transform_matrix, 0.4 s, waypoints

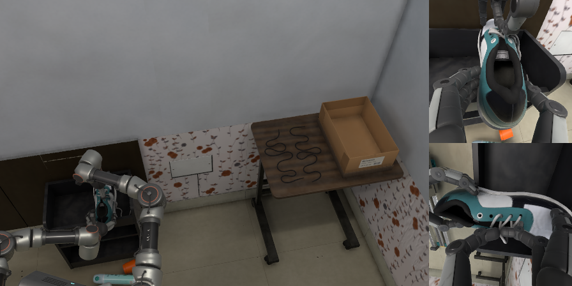R 681 -214 526, -7 0 -100, 100 -2 -7, 0, tips 0 -10 128, 23 89 139, 0 7 131, -23 101 131. L 601 -183 470, 84 -34 -43, -38 -93 0, 74, tips 0 48 145, 23 -41 147, 0 -43 147, -23 -48 147. Base. Camera -541 -318 2212, 60 -22 -77, -36 -93 -2
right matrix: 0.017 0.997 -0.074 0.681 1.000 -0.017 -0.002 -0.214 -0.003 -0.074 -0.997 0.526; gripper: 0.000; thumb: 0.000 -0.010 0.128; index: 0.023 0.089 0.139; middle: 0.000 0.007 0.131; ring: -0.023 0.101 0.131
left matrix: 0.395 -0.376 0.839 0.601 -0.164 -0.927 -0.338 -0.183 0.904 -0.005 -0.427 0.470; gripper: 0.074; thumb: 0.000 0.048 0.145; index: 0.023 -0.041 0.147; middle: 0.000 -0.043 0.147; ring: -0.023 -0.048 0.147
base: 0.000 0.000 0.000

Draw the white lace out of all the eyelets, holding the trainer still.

right matrix: 0.015 0.996 -0.084 0.677 1.000 -0.015 0.000 -0.224 -0.002 -0.084 -0.996 0.529; thumb: 0.000 -0.007 0.127; index: 0.023 0.084 0.142; middle: 0.000 0.000 0.127; ring: -0.023 0.094 0.136
left matrix: 0.392 -0.378 0.838 0.604 -0.168 -0.926 -0.339 -0.184 0.904 -0.008 -0.427 0.469; gripper: 0.059; thumb: 0.000 0.023 0.142; index: 0.023 -0.028 0.145; middle: 0.000 -0.028 0.145; ring: -0.023 -0.034 0.146
